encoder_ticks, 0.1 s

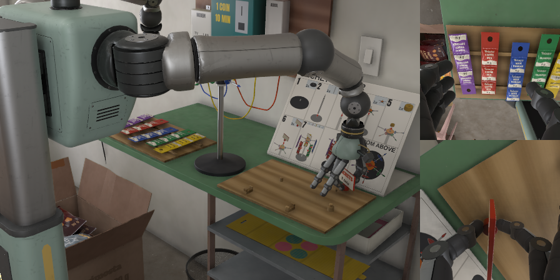R joints 95 36 -124 58 -64 19 -40, 645 -390 34, 1 0 -100, -91 41 -1, 14, tips 0 -17 144, 23 91 139, 0 15 146, -23 93 137. L joints 119 40 -135 76 -71 27 -152, 611 393 181, -1 1 -100, -8 -100 -1, 95, tips 0 57 145, 23 -55 146, 0 -55 147, -23 -55 147. Torso joints 745. Base. Camera -553 -1020 682, 67 65 -37, 70 -72 0
3127,2453,634,2713,1325,2264,1597,14,0,-17,144,23,91,139,0,15,146,-23,93,137,3399,2499,510,2909,1245,2357,314,95,0,57,145,23,-55,146,0,-55,147,-23,-55,147,745,0,0,2048

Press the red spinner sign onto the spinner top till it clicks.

3143,2457,637,2724,1310,2265,1597,0,0,-11,142,23,87,141,0,6,143,-23,89,140,3399,2499,510,2909,1245,2357,314,96,0,58,145,23,-55,146,0,-56,147,-23,-56,147,745,0,0,2048
